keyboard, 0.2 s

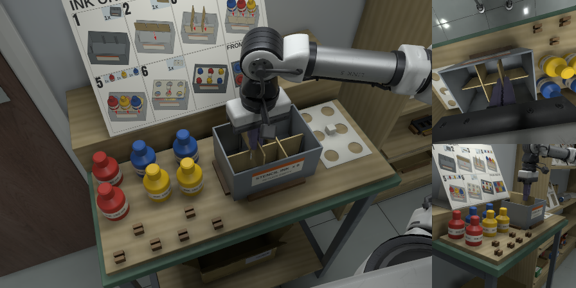R 57 571 439, 0 100 -1, -94 0 -33, 2. Camera 716, -4 79 61, 100 5 0

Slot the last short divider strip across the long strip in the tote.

> f15 x2
